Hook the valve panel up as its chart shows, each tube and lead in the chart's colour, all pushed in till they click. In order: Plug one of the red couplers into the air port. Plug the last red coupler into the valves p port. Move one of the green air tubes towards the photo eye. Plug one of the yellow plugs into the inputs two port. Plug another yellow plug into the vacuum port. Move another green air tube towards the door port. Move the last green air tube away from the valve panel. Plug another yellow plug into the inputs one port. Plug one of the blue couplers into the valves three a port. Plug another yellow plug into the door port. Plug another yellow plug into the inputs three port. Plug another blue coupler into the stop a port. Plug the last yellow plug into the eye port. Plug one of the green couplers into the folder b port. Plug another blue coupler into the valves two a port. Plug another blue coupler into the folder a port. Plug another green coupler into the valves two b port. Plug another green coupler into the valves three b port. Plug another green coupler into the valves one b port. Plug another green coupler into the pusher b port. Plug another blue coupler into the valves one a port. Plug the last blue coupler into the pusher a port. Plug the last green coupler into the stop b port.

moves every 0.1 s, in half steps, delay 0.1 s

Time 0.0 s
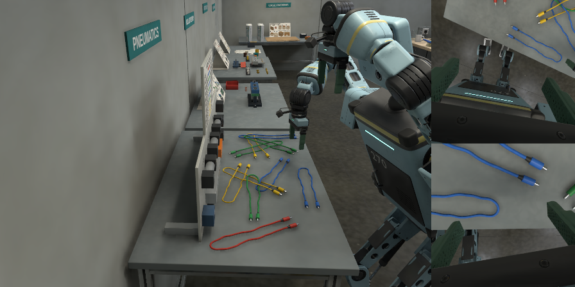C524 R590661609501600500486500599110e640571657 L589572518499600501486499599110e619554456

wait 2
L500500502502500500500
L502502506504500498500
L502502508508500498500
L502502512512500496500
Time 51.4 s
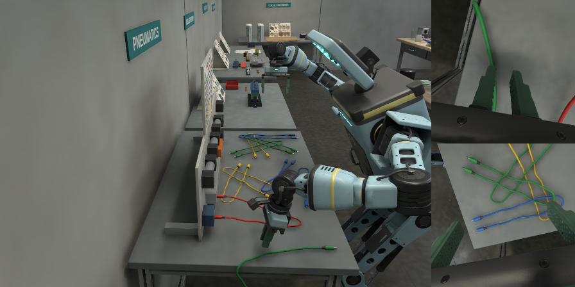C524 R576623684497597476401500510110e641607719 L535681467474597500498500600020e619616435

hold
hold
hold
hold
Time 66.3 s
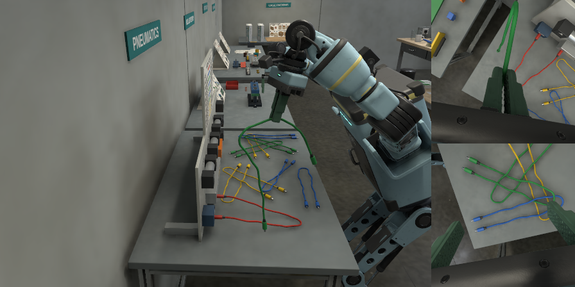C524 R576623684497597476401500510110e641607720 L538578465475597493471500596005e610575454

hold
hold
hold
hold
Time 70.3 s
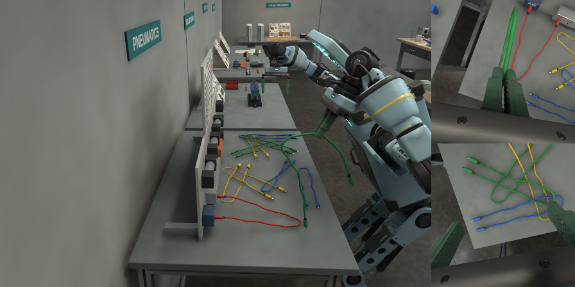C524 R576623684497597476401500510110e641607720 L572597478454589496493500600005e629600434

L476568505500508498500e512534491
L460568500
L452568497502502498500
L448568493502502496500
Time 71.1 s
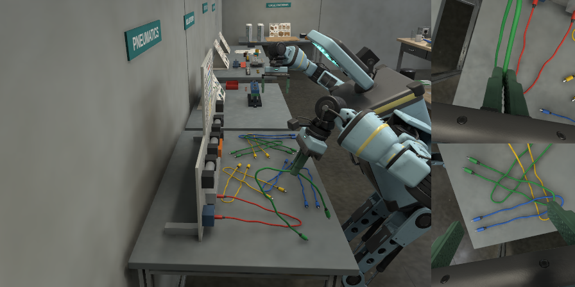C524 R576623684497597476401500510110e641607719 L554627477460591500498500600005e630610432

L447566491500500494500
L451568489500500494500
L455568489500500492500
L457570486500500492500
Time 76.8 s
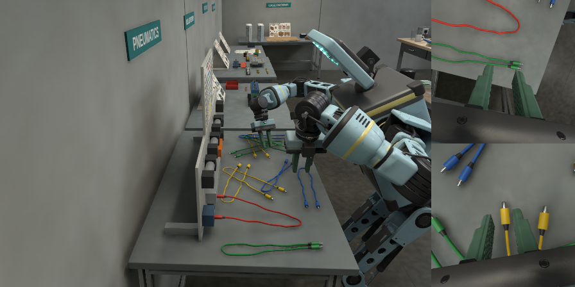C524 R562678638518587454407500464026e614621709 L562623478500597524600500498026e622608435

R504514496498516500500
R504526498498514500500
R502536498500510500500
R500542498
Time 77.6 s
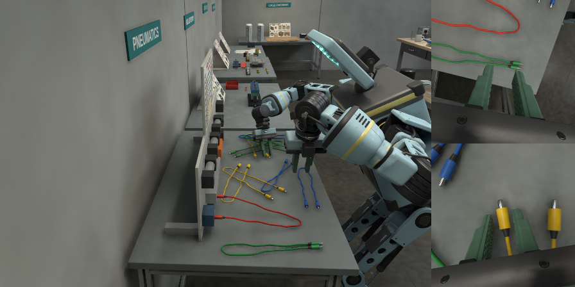C524 R563690637513586452403500474026e616626710 L562623478500597524600500498026e622608435

R500502500
R500502500500500500474
hold
hold
hold
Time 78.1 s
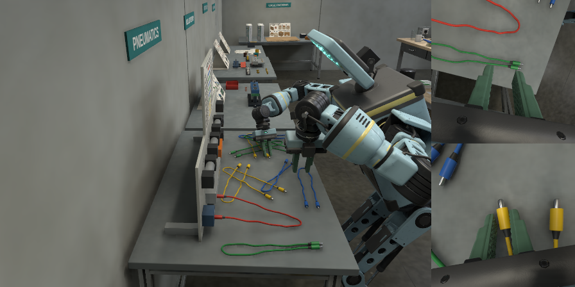C524 R564690637513586452403500474015e616626710 L562623479500597524600500498026e622608435

hold
hold
hold
R500490496500502502500
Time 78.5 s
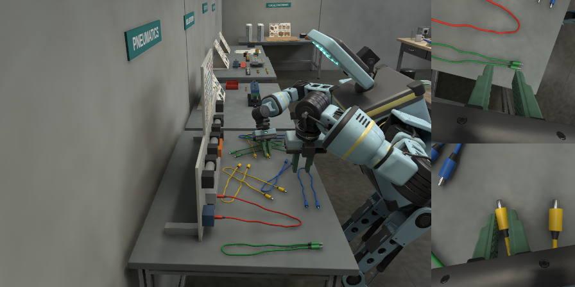C524 R563690637514586452403500474014e616626710 L562623478500597524600500498026e622608435

R500474492500506502500
R503448486500510500500e502474504
R505426478500512498500
R506410474498514500500
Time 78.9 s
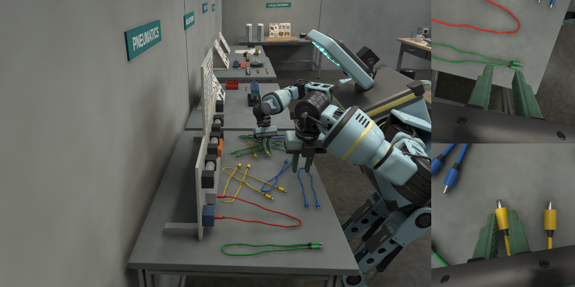C524 R563684636511587451402500478014e617624711 L562623479500597524600500498026e622608435

R506402472498516500500
R506400472500518498500e500462500
R506398470500518498500e496456496
R508398471498522500500
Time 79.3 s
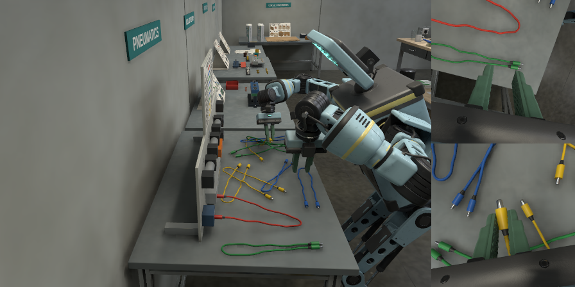C524 R565664630505586450400500490014e617616711 L562623479500597524600500498026e622608435

R509398475498526500500
R509398481498532500500
R509398485498538500500e512454499
R511398489496542500500e516450499
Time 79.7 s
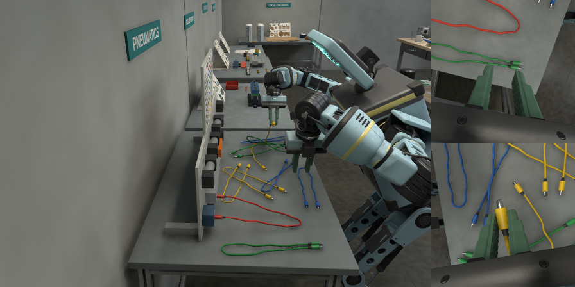C524 R566641625494586449401500511014e618608711 L562623478500597524600500498026e622608435

R512402491496544500500
R506432498498544498500
R502470506498544498500
R495518520498544500500
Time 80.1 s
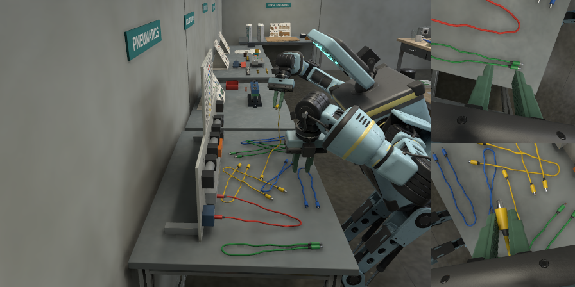C524 R568622623478585453409500542014e621598711 L562623478500597524600500498026e622608435

R492558533498544502500
R488584539498544502500
R486592539498544502500e533532522
R484594535498544500500e523526515
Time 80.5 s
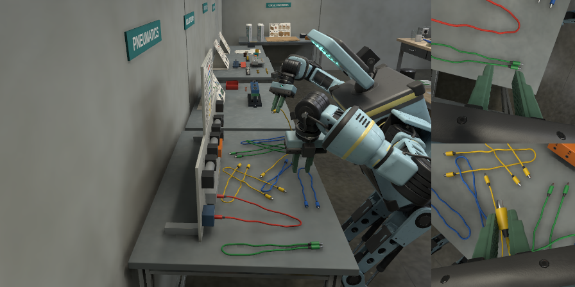C524 R567632629462584462428500570014e627603714 L562623478500597524600500498026e622608435

R478590529498546500500
R461584516500546502500
R446576501500544502500
R433570486500544502500
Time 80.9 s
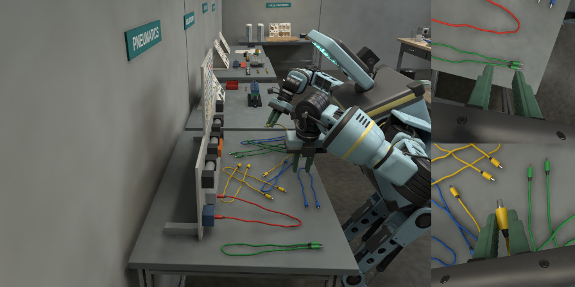C524 R561651635451584476456500590014e627608715 L562623479500597524600500498026e622608435

R425568478500544502500
R420564477498544502500
R421560479498542502500e416518437
R421552483500534500500e428516440
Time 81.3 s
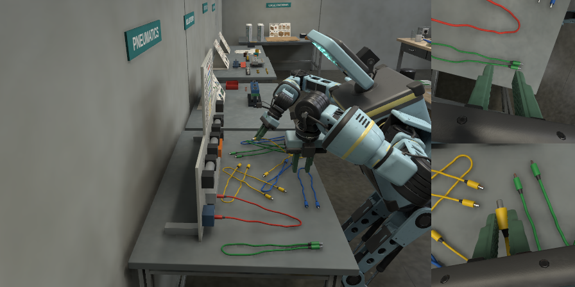C524 R545667632444583493488500599014e608612705 L562623478500597524600500498026e622608435

R417540489500522500500e443516445 Le502494500
R416528497500512500500e457514454
R420516503500506502500
R440510504
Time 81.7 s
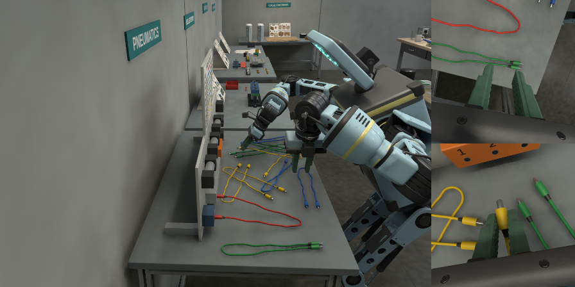C524 R528676629444583503506500600014e596615694 L562623478500597524600500498026e623607435

R462504500
R482500501
R494500500
hold
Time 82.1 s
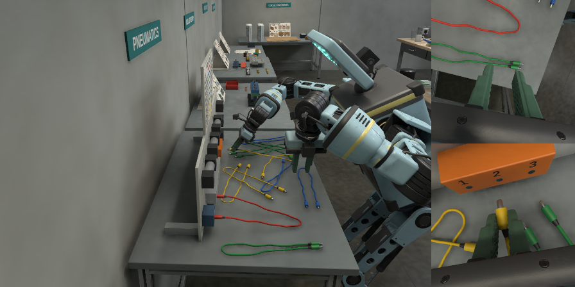C524 R519678630444582504507500600014e593617690 L562623478500597524600500498026e623607435

hold
R486498505
R474496508500498498500
R474498508
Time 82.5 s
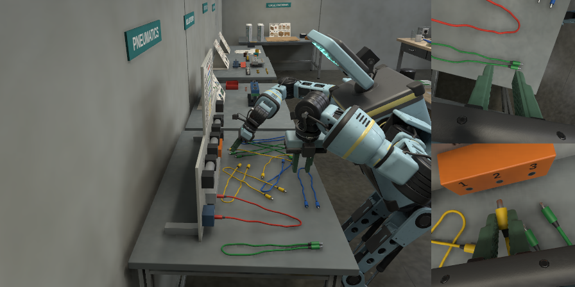C524 R517677630443582504507500600014e593617690 L562623478500597524600500498026e623607435

R480500505
R484502505
R484502503
R484500501500500502500
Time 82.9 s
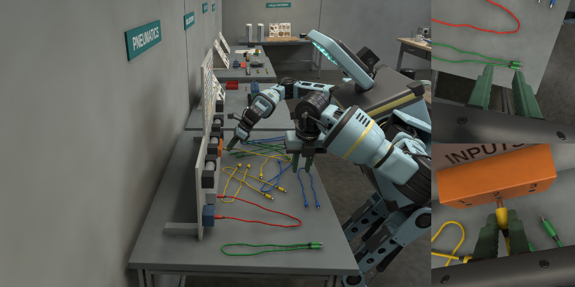C524 R513677632444583503506500600014e592617689 L562623478500597524600500498026e623607435

R484498501
R478500501500500504500e493494490
R472500502500500506500
R476500501
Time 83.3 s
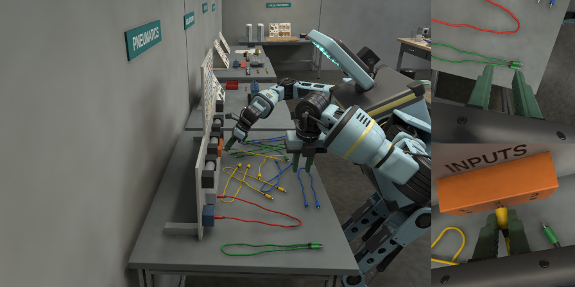C524 R510677632444583503506500600014e591617687 L562623478500597524600500498026e623607435

hold
hold
hold
R494498500500500502500
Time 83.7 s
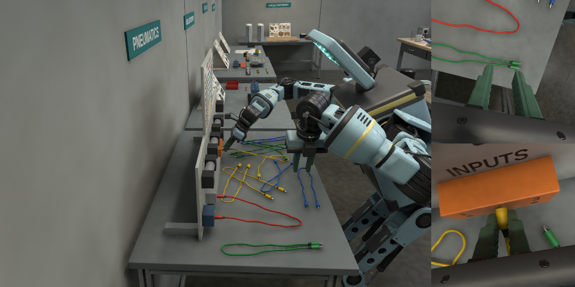C524 R509677632443582504506500600014e590617687 L562623479500597524600501498026e623607435

R504498500500500500500
hold
R504498500
hold
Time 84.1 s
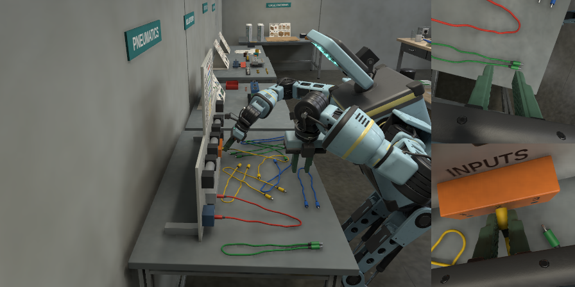C524 R509677632444582504506500600014e590617687 L562623478500597524600500498026e623607435

hold
R504498500500500498514
R504498500500500498512
hold
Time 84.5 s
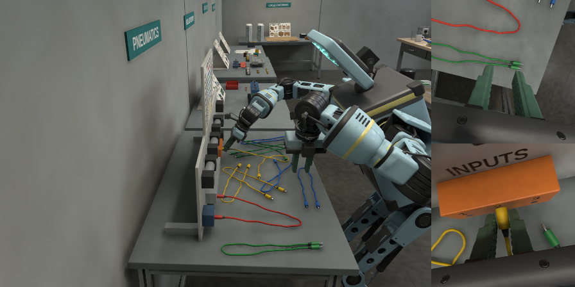C524 R510677632444583503506500600025e590617687 L562623478500597524600500498026e623607435

hold
R502500500
R510494499
R524484499
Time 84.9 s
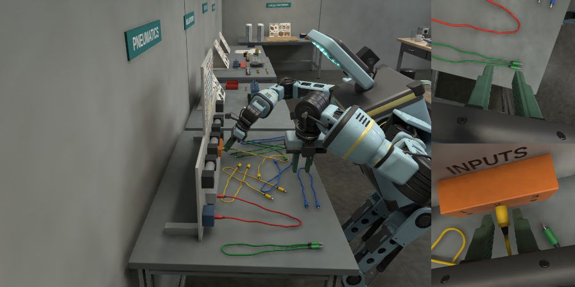C524 R510677632444583504506500600026e591617687 L562623478500597524600500498026e623607435

R544462493500496500500
R557444487500490500500
R557452477500476500500
R550474463500458498500e521482523
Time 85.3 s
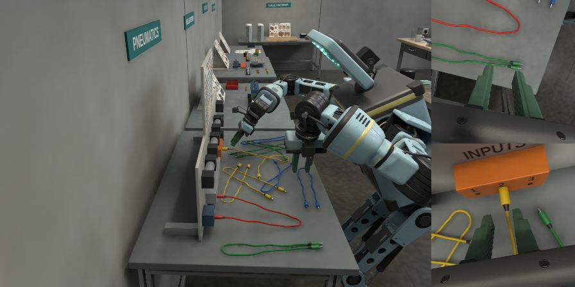C524 R520668630444583500500500600026e594613692 L562623478500597524600500498026e623607435

R541488447502442496500e515486515
R536496438502430496500e509498510
R536500436502426498500e502502502
R538502436502424498500e498502498
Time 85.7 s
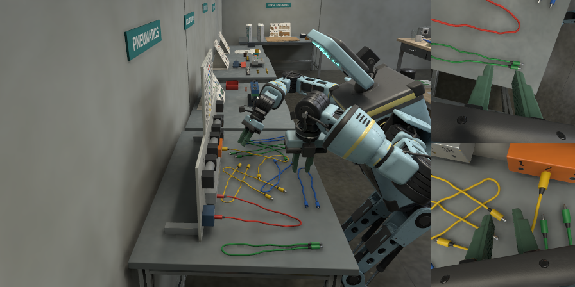C524 R529666618451584477456500590026e598611695 L562624478500597524600500498026e623607435

R536498434502424498500
R536502434502424498500
R536502434504424498500
R536502434504424498500
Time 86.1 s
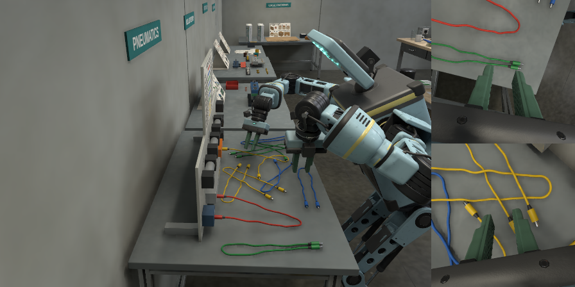C524 R537666603473585455415500552026e596612693 L562623478500597524600500498026e623607435

R536512438502428500500
R533526444502434500500e467522454
R525544456502448500500
R516554471502466502500
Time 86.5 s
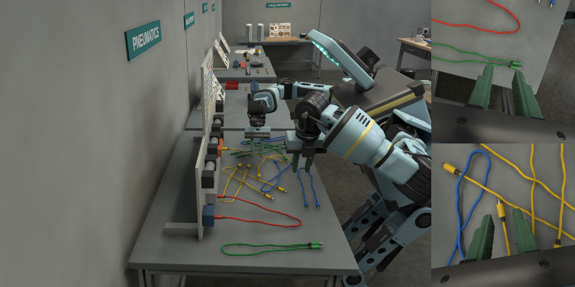C524 R545670590499586449400500503026e588617684 L562623478500597524600500498026e623607435

R509548485500484502500
R502530496500494500500
R500514500
R500506500
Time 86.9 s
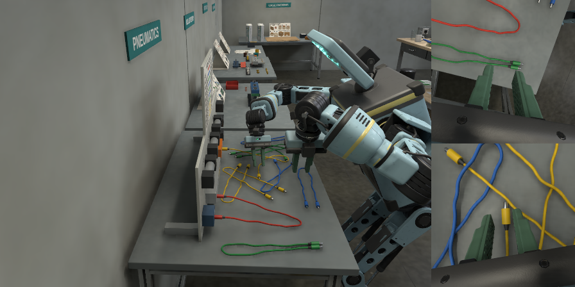C524 R546678588505586450400500491026e586622680 L562623478500597524600500498026e623607435

hold
hold
R500504500500510500500
R500512498500520500500
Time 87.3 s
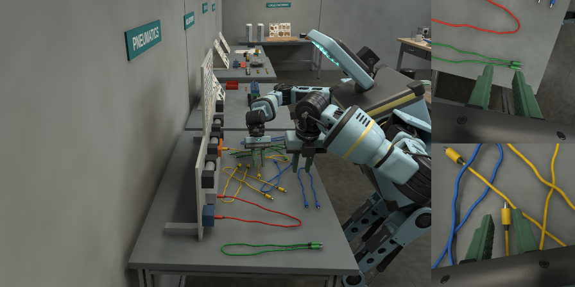C524 R546679588504587450400500492026e586623680 L562623478500597524600500498026e623607435

R500524498500520500500
R500534500500516500500e502506504
R500540500e500510500
R500538500
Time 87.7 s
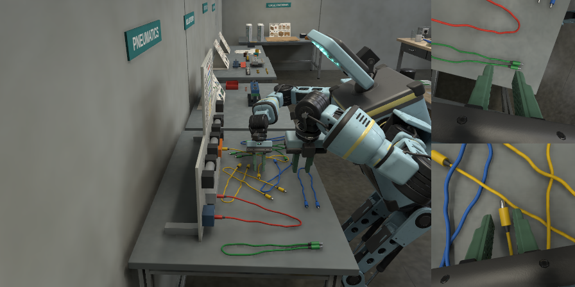C524 R546685587497587450400500505026e586624681 L562623478500597524600500498026e623607435

R500528500
R500516500
R500508500
hold
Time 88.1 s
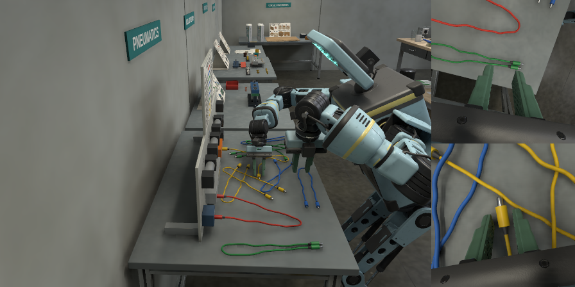C524 R546690587497587450400500505026e586627680 L562623478500597524600500498026e623608435

hold
R500500500500502500474
hold
hold
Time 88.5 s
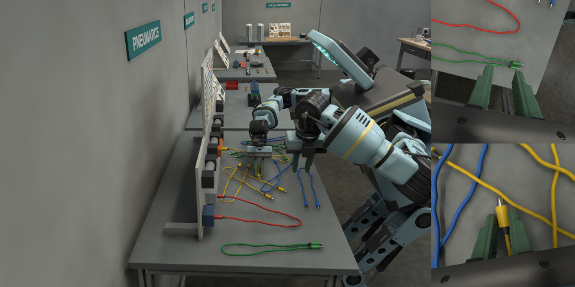C524 R546690587497587450400500506014e586627680 L562623478500597524600500498026e623608435

hold
hold
hold
hold
R500488500
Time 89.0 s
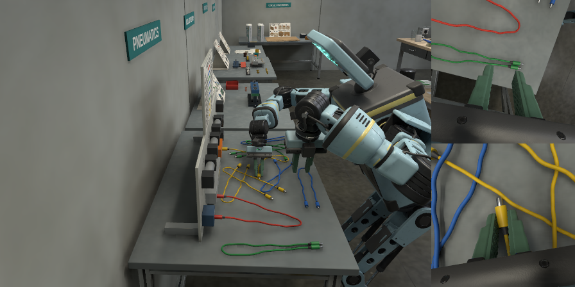C524 R546690587497587450400500506014e586627680 L562623478500597524600500498026e623608435

R500474500
R500448500
R500426504500502500500e502458508
R499404520500508500500e511444521
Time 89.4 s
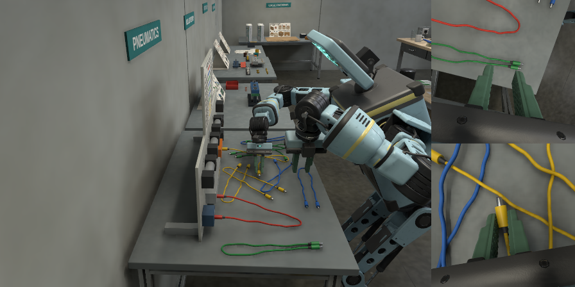C524 R546684587497587450400500506014e587624681 L562623478500597524600500498026e623608435

R500390538500518500500e524442537
R498386562500530500500e539444552
R495390582500538500500e552442559
R494406599500546498500e564450566
